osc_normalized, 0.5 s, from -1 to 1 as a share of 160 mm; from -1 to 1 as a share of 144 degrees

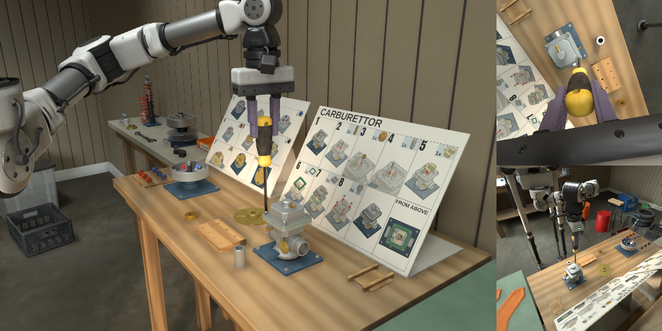R 706 33 279, 1 0 -100, -99 14 -1, 31. Base. Camera 341 -644 462, 41 85 -32, 90 -44 -3

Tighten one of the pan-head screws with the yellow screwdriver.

[0.000, -0.002, -0.001, 0.002, 0.002, -0.412, 0.61, 0.000, 0.000, 0.000]
